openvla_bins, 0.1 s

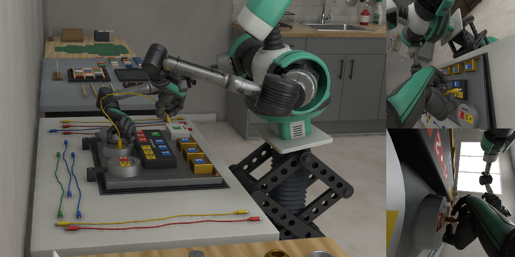R -241 53 1897, -18 78 -60, 94 -3 -33, 11, tips 17 28 106, 18 66 108, 6 44 70, -10 40 61, -22 39 55. L -77 -29 1666, -30 82 48, -67 18 -72, 1, tips 18 -34 107, 19 -56 108, 7 -44 64, -10 -43 57, -21 -42 52. Base. Camera 680, 4 -96 -29

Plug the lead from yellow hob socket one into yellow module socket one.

129 124 130 128 128 128 31 128 128 128 128 128 128 128 128 128 128 128 129 128 128 129 128 128 128 128 128 128 0 128 128 128 128 128 128 128 128 128 128 128 128 128 128 128 128 128 128
